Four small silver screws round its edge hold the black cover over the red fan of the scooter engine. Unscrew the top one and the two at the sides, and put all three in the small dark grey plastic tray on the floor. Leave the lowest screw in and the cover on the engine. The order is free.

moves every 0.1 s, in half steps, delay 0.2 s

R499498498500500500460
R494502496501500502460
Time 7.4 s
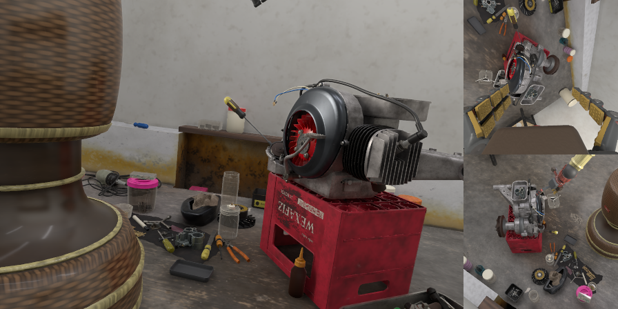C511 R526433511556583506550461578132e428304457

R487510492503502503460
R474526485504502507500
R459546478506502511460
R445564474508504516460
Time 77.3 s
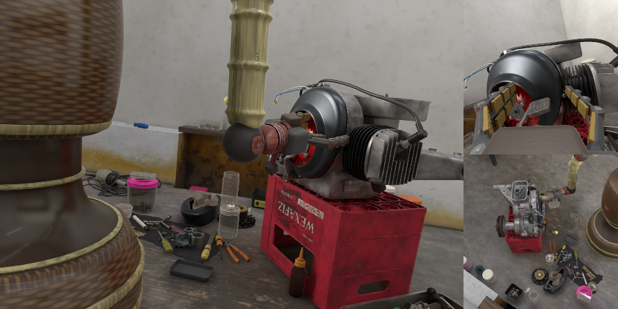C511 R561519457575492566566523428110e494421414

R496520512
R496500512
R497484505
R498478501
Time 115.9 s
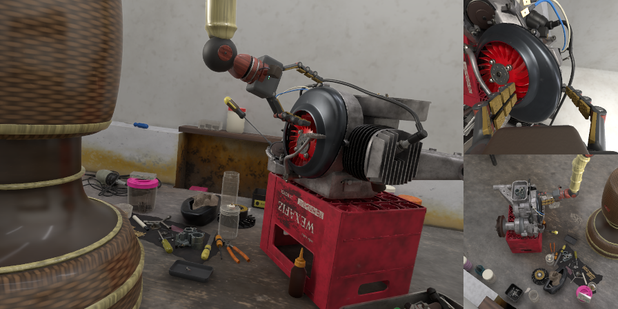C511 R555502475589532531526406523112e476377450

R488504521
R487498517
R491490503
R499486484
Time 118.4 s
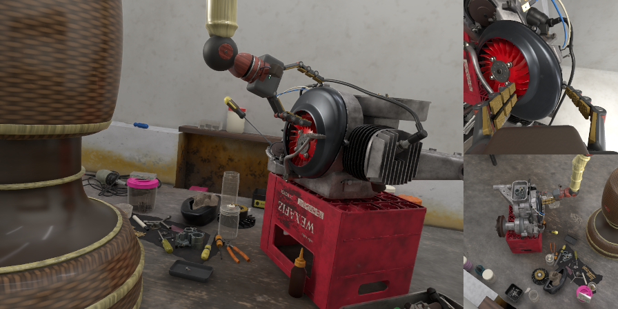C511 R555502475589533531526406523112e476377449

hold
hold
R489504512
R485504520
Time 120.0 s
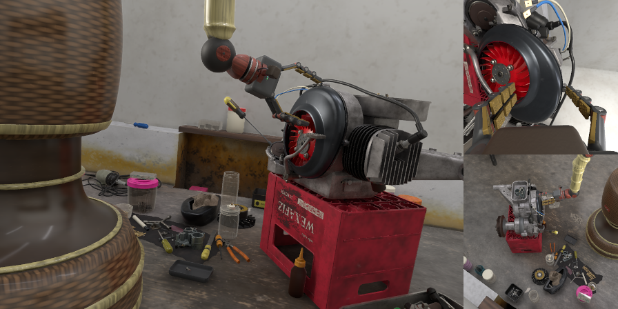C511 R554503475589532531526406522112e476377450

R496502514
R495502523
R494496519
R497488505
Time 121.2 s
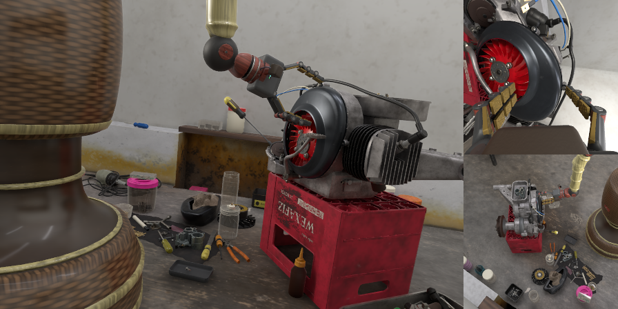C511 R555502475589533531526406523111e476377449

hold
R494504502
hold
R491504511
R487504519
R486498515
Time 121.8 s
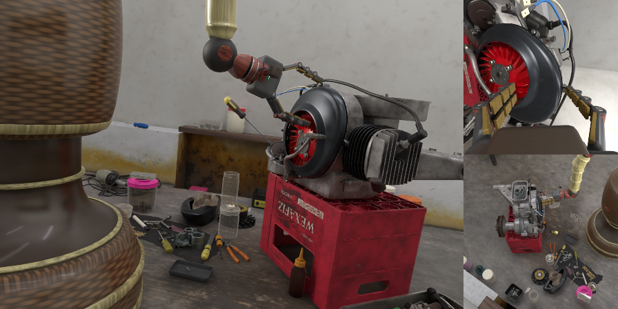C511 R555503476589532531526406523112e476377450

R491490503
R501486483
R509488470
R509500476
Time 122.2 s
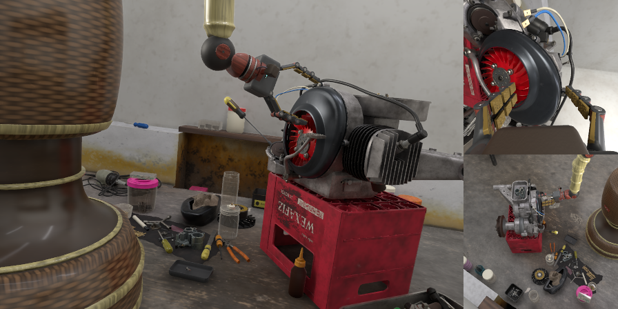C511 R554502477589534531527407523110e475375451

R504508492
R499508509
R494506515
R494504515
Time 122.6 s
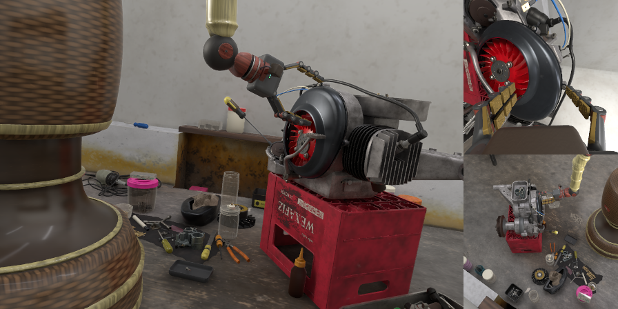C511 R555502474589533531526406523112e476376448

hold
hold
R494504502
hold
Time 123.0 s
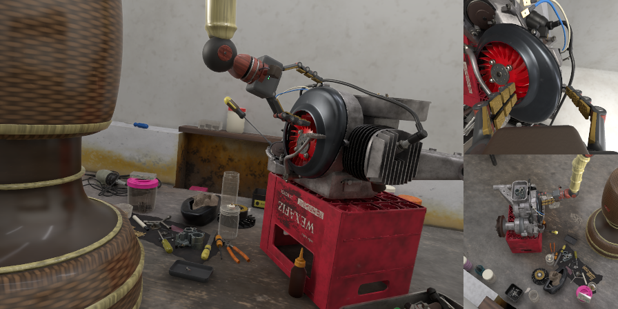C511 R555502475589532531526406523112e476377450

R491504511
R487504519
R486498515
R490490501
R501486483
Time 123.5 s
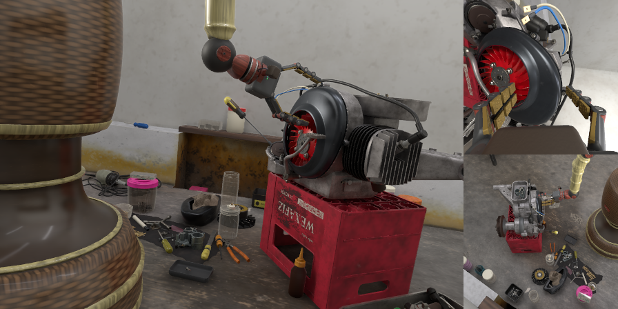C511 R554503478589533531527406523110e475377452

R512488471
R509500476
R504508492
R498506507
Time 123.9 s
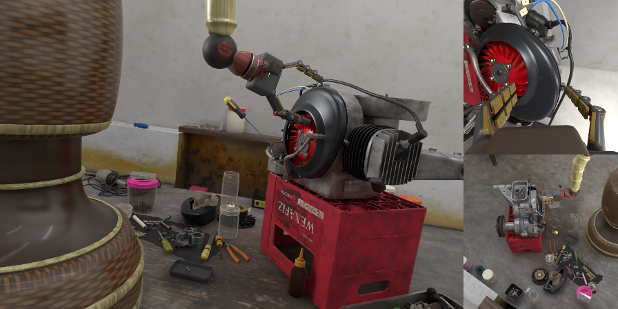C511 R555502474589534531527407523110e476375448

R492506515
R492506515
hold
hold
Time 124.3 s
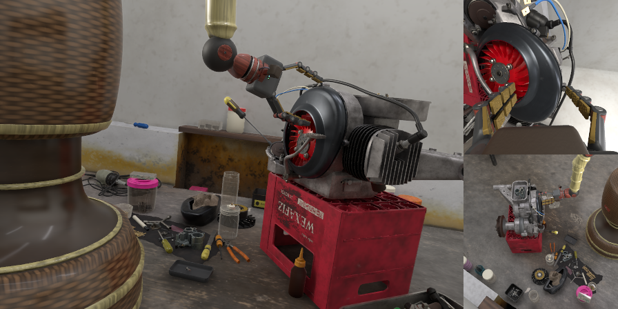C511 R555502475589532531526406523112e476377450

hold
R491504511
R487504519
R488498514
R490490501
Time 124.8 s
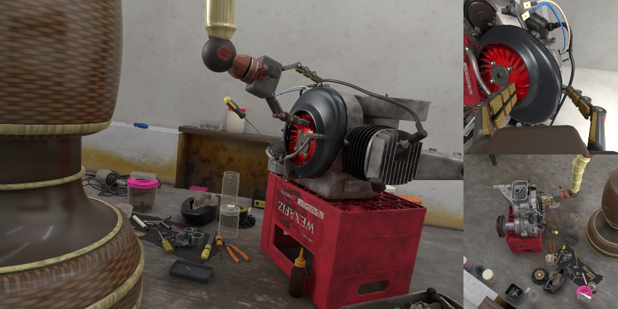C511 R554503477589532531526406523111e475377451

R501486483
R507488470
R509500476
R504508492
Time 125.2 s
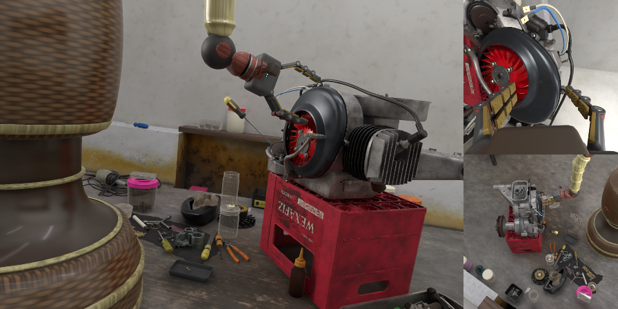C511 R554501476589534531527407523110e475375451

R499506509
R495506516
hold
R496504508
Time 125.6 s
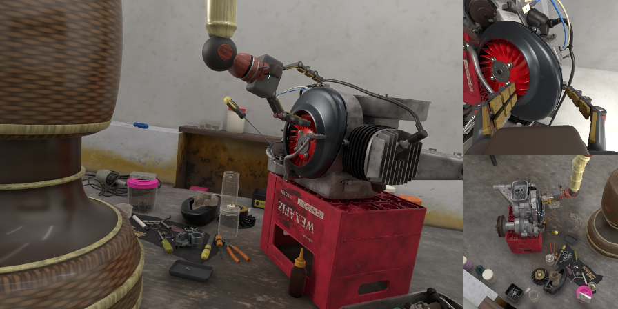C511 R554502475589532531526406523112e476377449

hold
hold
R491504511
R490504520
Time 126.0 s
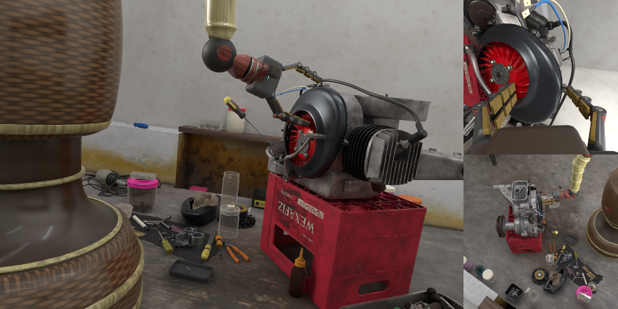C511 R555503475589532531526406523112e476377450

R488498514
R490488501
R501484483
R512488471
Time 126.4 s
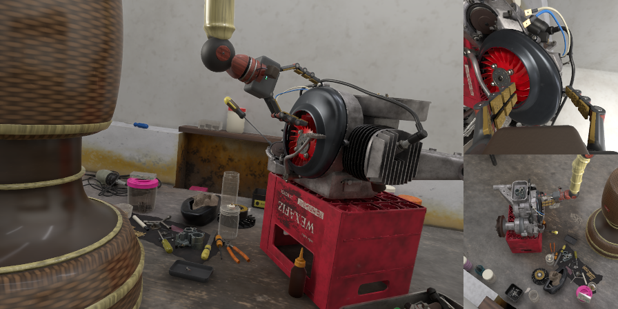C511 R553502478589534531527407523110e475376452

R511502475
R504510492
R496508508
R492506515
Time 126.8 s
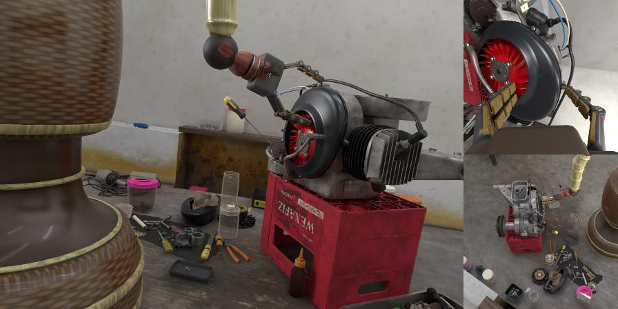C511 R555502474589533531527406523112e476376448

R492506513
hold
R495504504
hold
